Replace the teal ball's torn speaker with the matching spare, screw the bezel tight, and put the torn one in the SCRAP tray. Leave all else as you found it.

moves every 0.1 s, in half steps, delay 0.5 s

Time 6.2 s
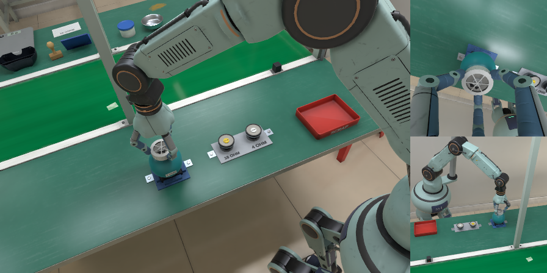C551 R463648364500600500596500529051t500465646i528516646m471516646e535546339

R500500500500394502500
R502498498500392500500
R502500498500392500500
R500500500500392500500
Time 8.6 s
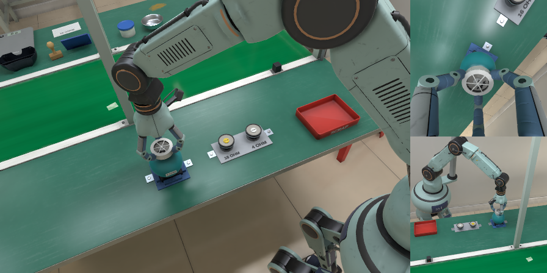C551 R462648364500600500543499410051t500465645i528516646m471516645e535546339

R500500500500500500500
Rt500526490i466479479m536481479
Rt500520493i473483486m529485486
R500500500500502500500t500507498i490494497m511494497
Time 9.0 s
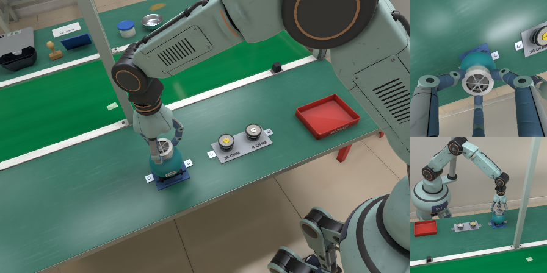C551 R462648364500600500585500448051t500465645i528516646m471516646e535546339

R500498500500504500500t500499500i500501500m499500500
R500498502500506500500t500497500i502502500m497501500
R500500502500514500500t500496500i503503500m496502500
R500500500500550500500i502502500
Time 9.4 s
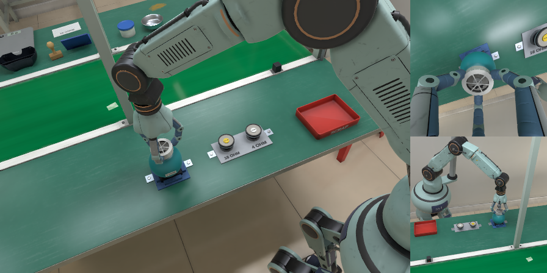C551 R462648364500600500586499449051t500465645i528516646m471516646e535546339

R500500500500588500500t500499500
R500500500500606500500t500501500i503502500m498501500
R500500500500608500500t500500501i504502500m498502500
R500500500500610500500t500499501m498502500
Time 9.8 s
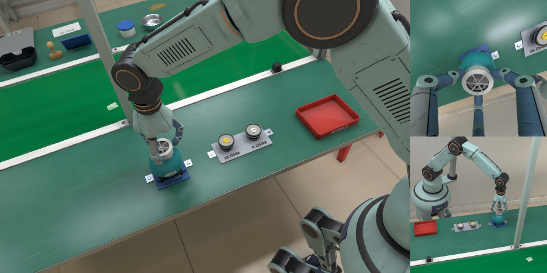C551 R462647364500600500584499445056t500462645i530517646m469518646e535546339

R500500500500608500500
R500500500500608498500
R500500500498608498500t500499500
R500500500498608500500
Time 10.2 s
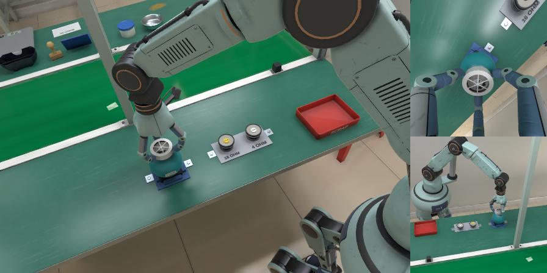C551 R462647364500600500533500406061t500461645i533519646m466519646e535546339

R500500500500608500500
R500500500500610500500
R500500500500610500500
R500500500500610500500
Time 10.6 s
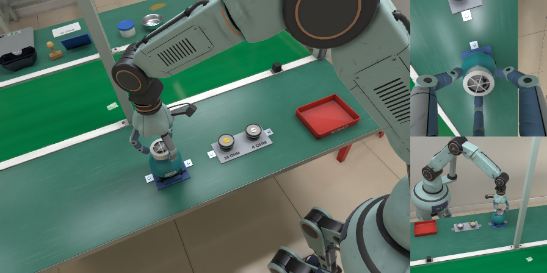C551 R462647364500600500454500411065t500459646i535520646m465520646e535546339

R500500500498608500500
R500500500498610500500
R500500500500608498500
R500500500500608498500
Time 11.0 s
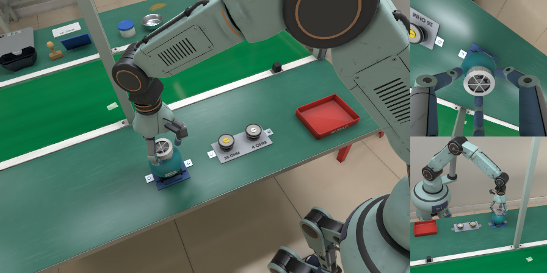C551 R462647364500600500403500474066t500459646i535520646m465520646e535546339

R500500500500610500500
R500500500500608500500
R500500500500608500500
R500500500500608500500
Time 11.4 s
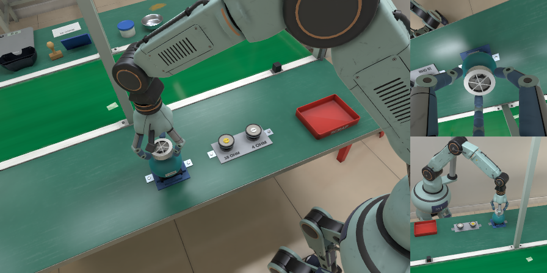C551 R462647364500600500415500553066t500459646i535520646m465520646e536546339

R500500500500608500500
R500500500500608500500
R500500500500608500500
R500500500500608500500
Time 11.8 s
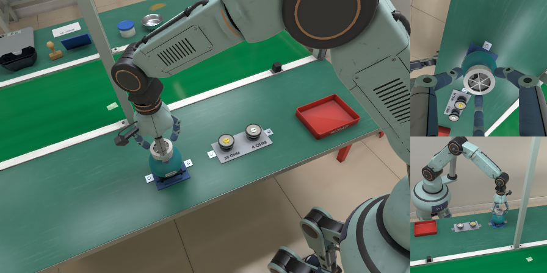C551 R462647364501600500481500598066t500459646i535520646m465520646e535546339

R500500500500610500500
R500500500500608500500
R500500500500602500500
R500500500500564500500
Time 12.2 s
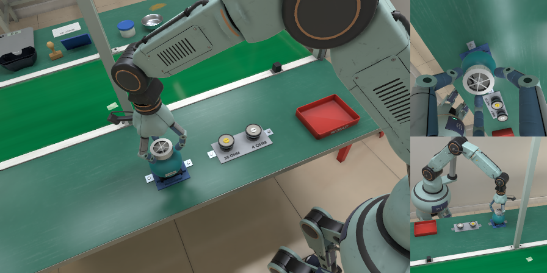C551 R462647364501600500559500581066t500459646i535520646m465520646e535546339

R500500500500524500500
hold
hold
Rt500505500i496498500m503498500
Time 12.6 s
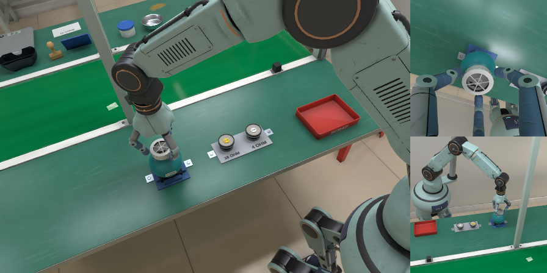C551 R462647364500600500599500513066t500459646i535520646m465520646e535546339

hold
Rm503498500
Rt500501500i496498500m503498500
Rt500503499i496498499m504498499
Rt500514496i485491495m515491495
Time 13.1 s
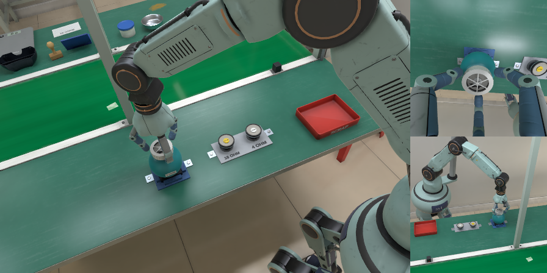C551 R462647364500600500600500494066t500459646i535520646m465520646e535546339

Rt500524492i474485488m527484488
Rt500527490i470482485m530482485
R500498500500492500500t500524491i472484487m528484487
R500498500500454500500t500521492i476486489m524486489
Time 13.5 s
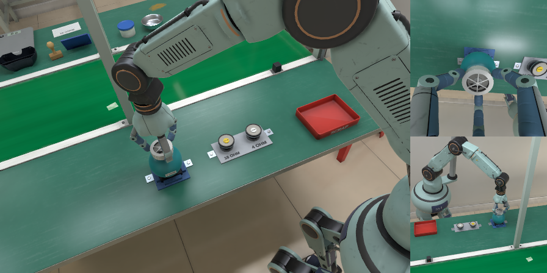C551 R462647364500600500600500494057t500462646i531518646m469518646e535546339

R500498500500414500500t500519494i479487491m521487491
R500498500500394500500t500517494i481488492m520489492
R500498500500390502500t500516495i482489493m518489493
R500498498500390502500t500515495i483489493m518490493
R500498498500390500500i484489494m517490494
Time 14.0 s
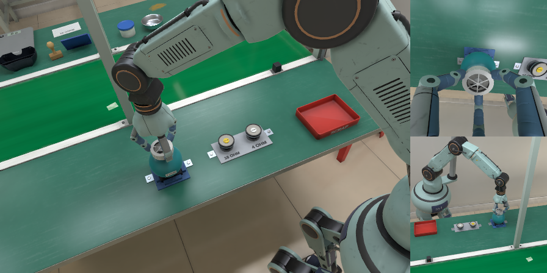C551 R462647364500600500600500496051t500465646i528517645m471517645e535546339

R500500500500390500500t500514496
R500500500500390500500i484490494
R502500500500390500500
R502500500500390500500i484490494m516491494
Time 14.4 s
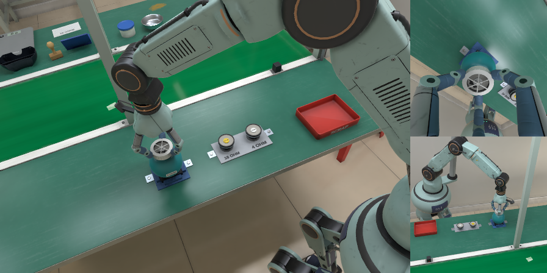C551 R462647364500600500577500564052t500465646i528517645m471517645e535546339

R502500500500392500500t500513496i485490494
R500500500500390500500m515491494
R500500500500390500500
R502500500500390500500
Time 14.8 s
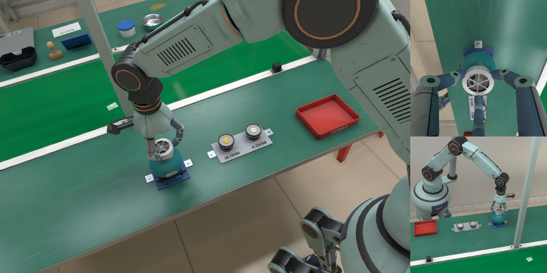C551 R462647364500600500505500600052t500465646i529517646m471517646e535546339

R502500500500390500500
R500500500500390500500
R500500500500392500500
R500500500500390500500
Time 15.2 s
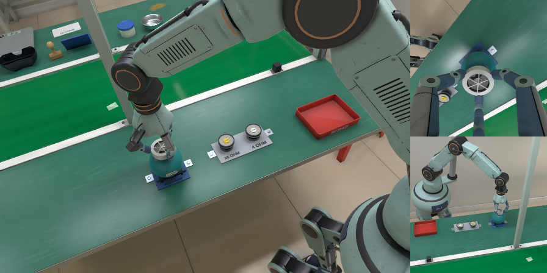C551 R462647364500600500430500571052t500465646i529517646m471517645e535546339

R500500500500390500500
R500500500502390502500
R500500500502390502500
R500500502500392500500t500514496i484490494m516490494
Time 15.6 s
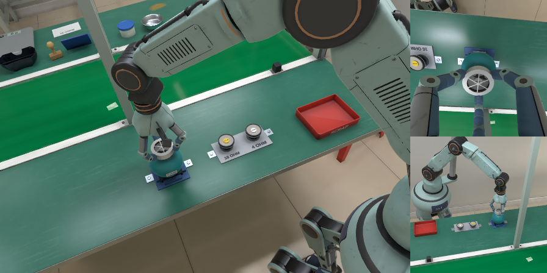C551 R462647364500600500400500496052t500465646i529517646m471517645e535546339

R500500502500390500500
R500500502500390500500
R500500500502390500500
R500500500502390502500
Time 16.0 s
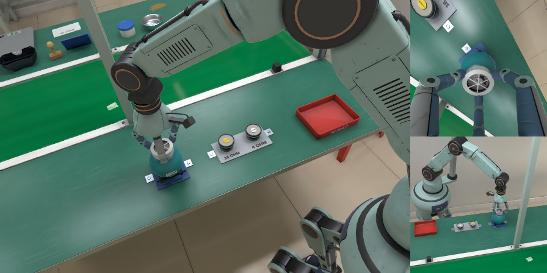C551 R462647364500600500435500424052t500465646i529517646m471517645e535546339

R500500500500388502500
R500500500500396500500
R500500500500438500500t500513496i485490494m515491495
R500500500500478500500
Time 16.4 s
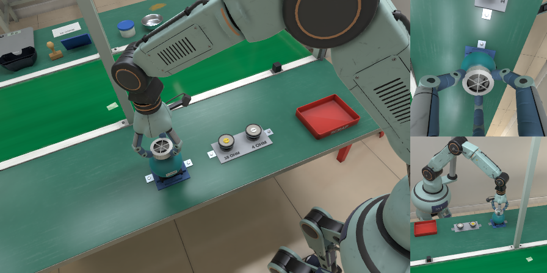C551 R462647364500600500512500401052t500465646i528517646m471517645e535546339

R500500500500496500500
hold
Rt500510497i489492496m512493496
R500500500500502500500t500503499i496497499m504498499
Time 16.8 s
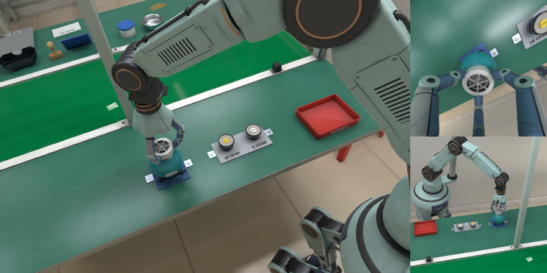C551 R462647364500600500580500440052t500465646i528517646m471517645e535546339

R498500500500504500500t500499500i501501500m499500500
R498500500500506500500t500497500i503502500m497502500
R500500500500514500500t500496500i504502500m496502500
R500500500500552500500
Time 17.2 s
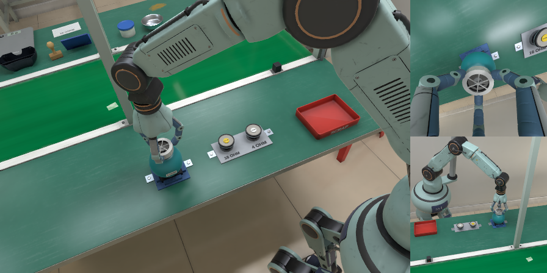C551 R462647364500600500586500449052t500465646i528517646m471517646e535546339

R500500500500590500500i503501500
R500500500500606500500t500498500m498501500
R500500500500610500500i502501501m498501501
R500500500500610500500
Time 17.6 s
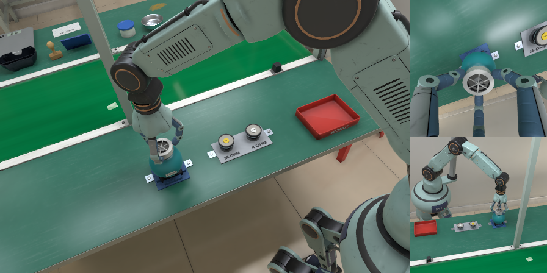C551 R462647364500600500584500445057t500463646i531519646m469519646e535546339

R500500500498610500500t500499501
R500500500498612500500i501500500
R500500500500610498500
R500500500500608498500
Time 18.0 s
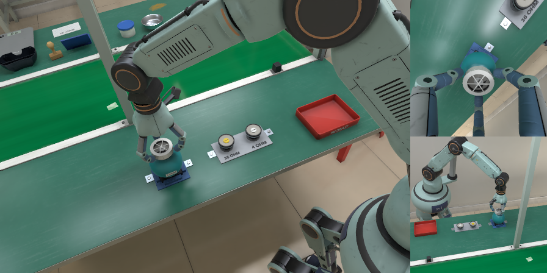C551 R462647364500600500533500405063t500460646i534520646m466520646e535546339

R500500500500604500500
R500500500500566500500
hold
hold
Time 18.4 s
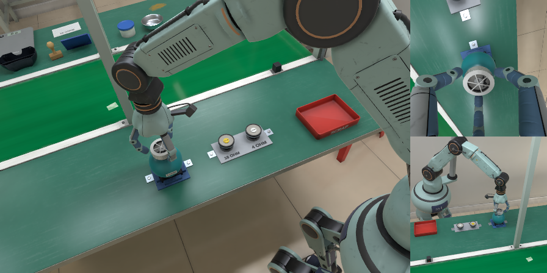C551 R462647364500600500452500412067t500458647i535521647m464521647e536545339

R500500500500500500500
hold
hold
Rt500506500i496498500m504497500
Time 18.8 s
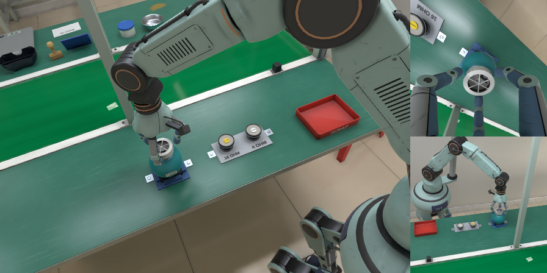C551 R462647364500600500411500454067t500458647i536520647m464521647e535546339

hold
Rt500506500i496498500m504497500
Rt500505500i496498500m505497500
Rt500504499i496498499m504498499
Rt500513496i484491495m516491495
R500500500500492500500t500522492i474485489m527485488
R500500500500454500500t500522491i474485488m527484487
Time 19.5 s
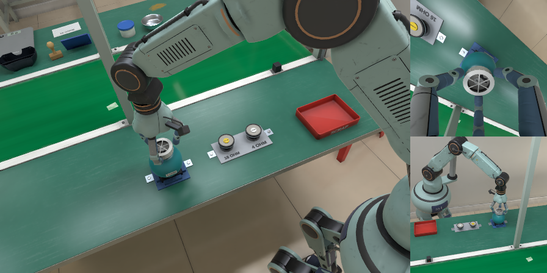C551 R462647364500600500411500455060t500463647i534519647m467519647e535546339

R500498500500412502500t500519493i478487490m524487490
R500498500500394502500t500516494i481488492m521488491
R500498500500390500500t500515495i483489493m519489492
R500498500500390500500t500514496i484489494m518490494
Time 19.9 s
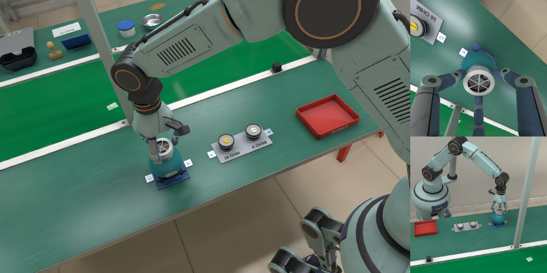C551 R462647364500600500411500454053t500466646i530517646m470517646e535546339

R500498500500390500500t500514496i484490494
R500498500502390502500t500513496i485490494m517491494
R500498500502388502500
R500500500500388500500i485491495m516491494
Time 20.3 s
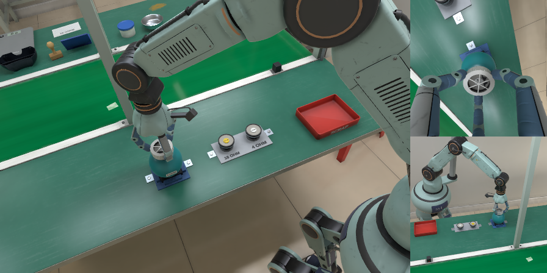C551 R462647364500600500457500410052t500467646i529517646m470517646e536545339

R500500500500398500500
R500498500500436500500
R500496500
R500496500
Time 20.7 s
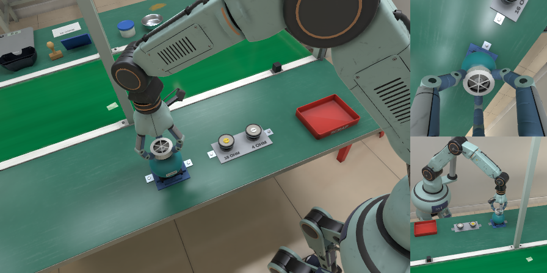C551 R462647364500600500537500407052t500467646i530517646m470517646e536545339

R500494500500500500500
Rt500512496i486491495
hold
hold
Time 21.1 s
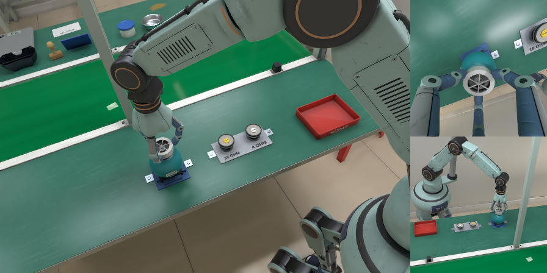C551 R462646364500600500583500444052t500467646i530517646m470517646e536546339

R500486500t500513496i485491494
R498472498500500502500
R485466487505500512500t500514496i484491494m517490494
R470468476508500523500
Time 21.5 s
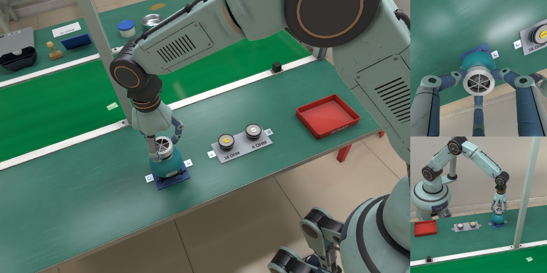C551 R462645364500600500583500445052t500466646i530517646m470517646e536545339

R450482460509500531500i483490494m517489493
R433502450507500536500
R431532450507500534500i484491495m517490494
R438556453504500528500
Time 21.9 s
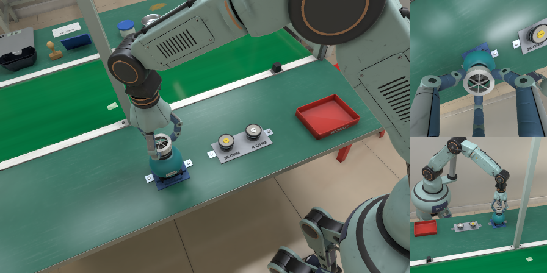C551 R462643364500600500583500444052t500466646i530517646m470517646e537544339

R446570460499500510500
R453578468495500490500t500513496i485491494m516490494
R460578475492500477500
R466572481491500469500
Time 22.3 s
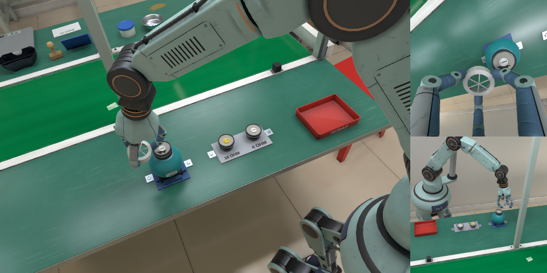C551 R449640355476597507580524445052t500467646i530517646m470517646e540540334

R475562486493500466500
R481552490493500468500
R489542493496500480500
R496536496499500492500
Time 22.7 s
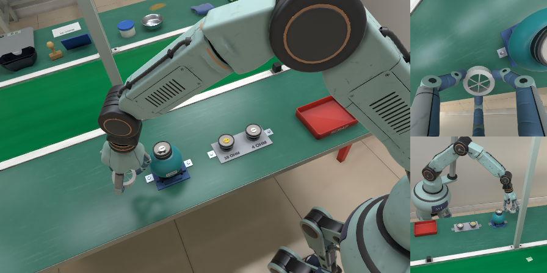C551 R437655347474596506580525445052t500467646i530517646m470517646e529549332

R500524498500500498500
R500514500
R498506502
hold
